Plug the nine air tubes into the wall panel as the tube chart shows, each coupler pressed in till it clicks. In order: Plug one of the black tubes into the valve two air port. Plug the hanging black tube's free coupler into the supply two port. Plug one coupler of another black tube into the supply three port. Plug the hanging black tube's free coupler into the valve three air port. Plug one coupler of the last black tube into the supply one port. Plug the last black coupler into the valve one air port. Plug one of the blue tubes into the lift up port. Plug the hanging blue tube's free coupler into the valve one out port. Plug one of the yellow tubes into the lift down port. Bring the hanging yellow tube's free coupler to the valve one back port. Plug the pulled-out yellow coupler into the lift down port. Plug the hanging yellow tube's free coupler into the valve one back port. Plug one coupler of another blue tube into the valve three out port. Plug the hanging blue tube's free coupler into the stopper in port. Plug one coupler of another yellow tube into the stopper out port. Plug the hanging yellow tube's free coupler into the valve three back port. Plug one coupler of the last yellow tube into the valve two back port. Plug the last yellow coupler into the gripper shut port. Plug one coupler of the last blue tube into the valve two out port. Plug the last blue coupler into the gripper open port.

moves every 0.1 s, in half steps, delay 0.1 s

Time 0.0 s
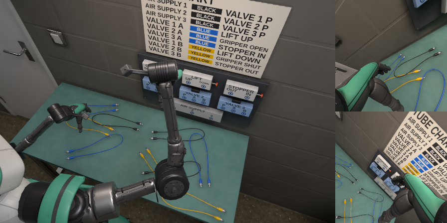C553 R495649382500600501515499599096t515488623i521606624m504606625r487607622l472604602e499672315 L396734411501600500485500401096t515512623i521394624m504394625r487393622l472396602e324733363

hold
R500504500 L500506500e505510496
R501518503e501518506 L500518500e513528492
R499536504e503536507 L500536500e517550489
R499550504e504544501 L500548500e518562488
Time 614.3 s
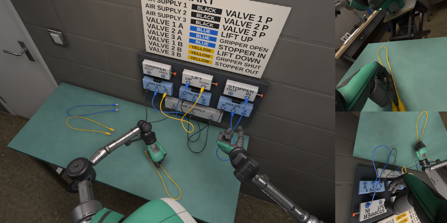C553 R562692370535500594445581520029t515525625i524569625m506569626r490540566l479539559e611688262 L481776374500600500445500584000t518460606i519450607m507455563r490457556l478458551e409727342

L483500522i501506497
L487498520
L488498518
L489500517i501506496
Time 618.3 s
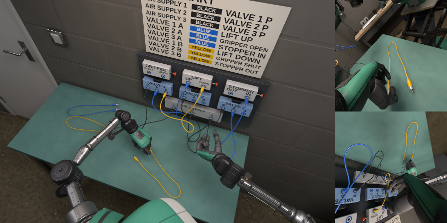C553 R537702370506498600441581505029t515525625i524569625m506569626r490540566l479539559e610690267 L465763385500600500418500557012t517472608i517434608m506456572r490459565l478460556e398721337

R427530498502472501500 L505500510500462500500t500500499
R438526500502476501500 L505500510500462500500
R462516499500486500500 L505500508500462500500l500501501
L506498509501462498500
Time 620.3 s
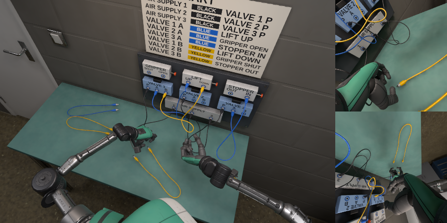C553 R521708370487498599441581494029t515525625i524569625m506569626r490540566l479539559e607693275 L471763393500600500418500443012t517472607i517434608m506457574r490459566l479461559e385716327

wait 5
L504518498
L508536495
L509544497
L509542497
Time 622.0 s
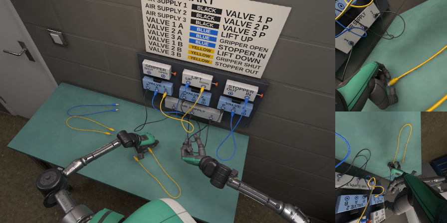C553 R521708370487498599441581494029t515525625i524569625m506569626r490540566l479539559e607693275 L473777393500600500418500443012t517472606i518434607m506457574r490459566l479461559e387720327

Lt500497500i500502501
Lt500495500i500504501
hold
Li500504501
Li500504500
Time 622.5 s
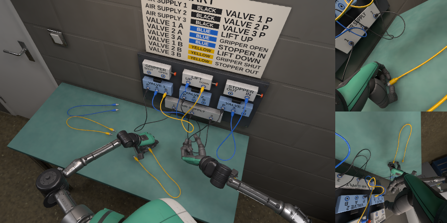C553 R521708370487498599441581494029t515525625i524569625m506569626r490540566l479539559e607693275 L473777393500600500418501443006t517468606i518437607m506457574r490459566l479461559e387720327

L498504499t500499500i500504500
L498502499t500498500i500504500
Lt500497500i500504501
Lt500501500i500500501
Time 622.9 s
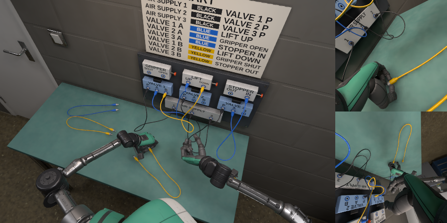C553 R521708370487498599441581494029t515525625i524569625m506569626r490540566l479539559e607693275 L473776393500600500418500443003t517466606i518441607m506457574r490459566l479461559e387720327

Lt500498498i500502498m500500499
Lt501494496i501505496m500500497r500500497l500500498
Lt501491496i501508496
L498496499t501493497m500500497r500500497l501500497
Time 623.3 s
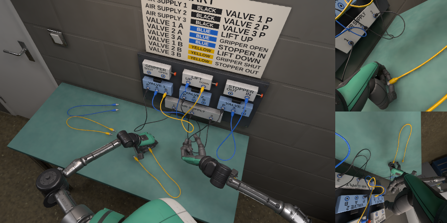C553 R521708370487498599441581494029t515525625i524569625m506569626r490540566l479539559e607693275 L473777393500600500418500443001t518465605i519442606m506457572r490459564l479461558e387720327

L500490500t501493497i501507498m500500497r500500497
L500476500t501492497i501508497m500500497l501499498
L500462500m500500497r500500497l500500498
L500442500m500500497l500500498
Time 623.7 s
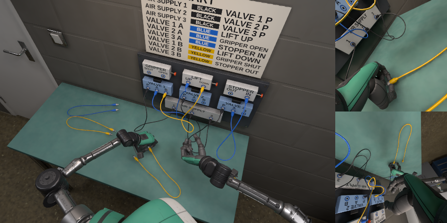C553 R521708370487498599441581494029t515525625i524569625m506569626r490540566l479539559e607693275 L472773393500600500418500443000t518465606i518442607m506456568r490459561l479460555e387720327

L506426499m500500497r500499497l500500498
L525424498495508504500
L548428496490516508500m500499497r500499498l500499498e543488545
L564430494488520511500
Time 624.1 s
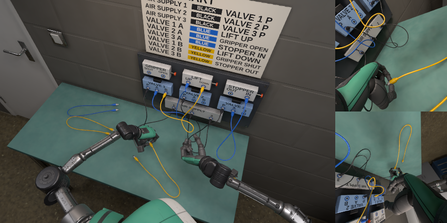C553 R521708370487497599441581494029t515525625i524569625m506569626r490540566l479539559e607693275 L476759392498600498415497447000t518465606i518442607m506456565r490459558l479460553e388717329

L567428493490520512500r499499498
L566426490490520512500
R496500499 L566424490488520511500l500499499
R472508503 L565424492488522511500
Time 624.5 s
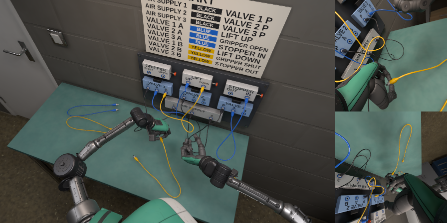C553 R521708370487498599441581494029t515525625i524569625m506569626r490540566l479539559e607693275 L487745390490599492410487459001t518465606i518442607m506455563r490458556l479460552e402714341

R450516508 L567426493490522512500
R442518508 L567426493491520511500
R451516506 L563428491491520511500e596450522
R470508502503500499500 L551442491492516509500e579454511
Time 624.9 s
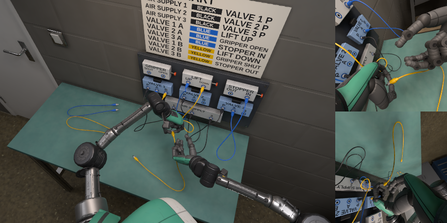C553 R511712372487498599441581494029t515525625i524569625m506569626r490540566l479539559e602693282 L503727388478597485406475477001t518465606i518442607m506455563r490458556l478459551e422707349

L536460492494510506500
L519476496498506503500
L510488499499504502500
hold
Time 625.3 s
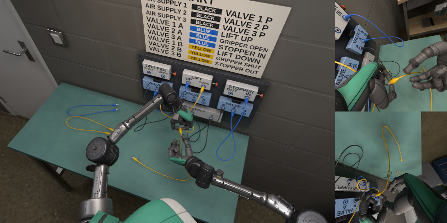C553 R509712372487497599441581495029t515525625i524569625m506569626r490540566l479539559e600693285 L509719387473595484406471485001t518465606i518442607m506455563r490458556l478459551e435699351

hold
L500498500
hold
hold
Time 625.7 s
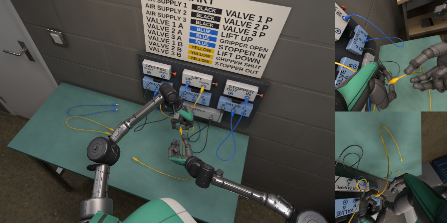C553 R509712372487497599441581495029t515525625i524569625m506569626r490540566l479539559e600693285 L510719387473595484406470485001t518465606i518442607m506455563r490458556l478459551e436699351

hold
hold
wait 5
R498500499
hold
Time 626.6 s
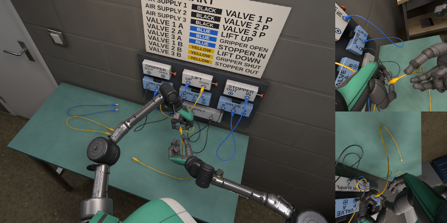C553 R509712372487497599441581495029t515525625i524569625m506569626r490540566l479539559e600693285 L510719387473595484406470485001t518465606i518442607m506455563r490458556l478459551e436699351

R499498509498500499500
R498496532496498499500
R498498547494498498500 Li502509495r500499500
R499504545496500499500
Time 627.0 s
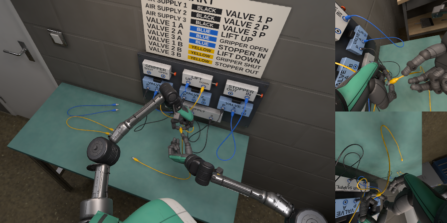C553 R509712375487498599442581493029t515525625i524569625m506569626r490540566l479539559e599693287 L510719387473595484406470485001t518465606i518442607m506455563r490458556l478459551e436699351

R504506534
R512510522e499500502
R516510513
R513508506
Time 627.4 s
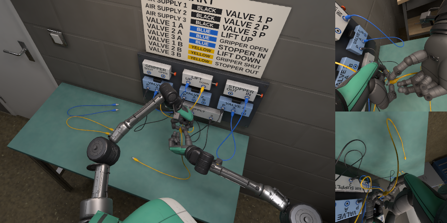C553 R510714383487500599442581492029t515525625i524569625m506569626r490540566l479539559e596693289 L510719387473595484406470485001t518465606i519443607m506455563r490457556l478459551e436699351

R509506504
hold
hold
hold
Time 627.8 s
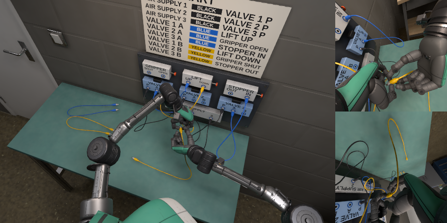C553 R512715384486500599442581492029t515525625i524569625m506569626r490540566l479539559e597693289 L510719387473595484406470485001t518465606i519443607m506455563r490457556l478459551e436699351

hold
hold
Rt500506500i500496501m500494500
hold
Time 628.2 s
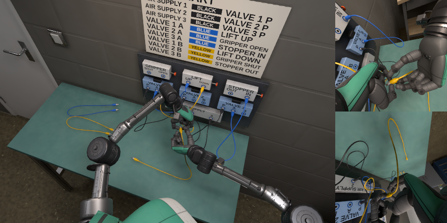C553 R512715384487500599442581492029t515525625i524569625m506569626r490540566l479539559e597693289 L510719387473595484406470485001t518465606i519443607m506455563r490457556l478459551e436699351

Rt500506500i500495500m500494500
Rt500505500i500493500m500494500
Rt500505500i500493500m500494500
Rt500505499i500494499m500493499
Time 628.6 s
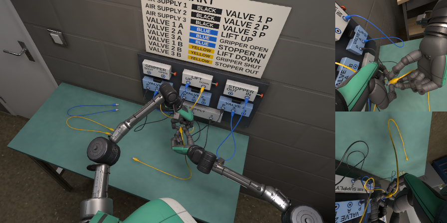C553 R512715384486500599442581492016t515532625i524563626m506562626r490540566l479539559e597693289 L510719387473595484406470485001t518465606i519443607m506455563r490457556l478459551e436699351

Rt500505500i500493500m500492499
Rt500505500i500494500m500498499
Rt500502499i499498499m500496498
Rt500511496i498494497m499491496r500500498l500500499
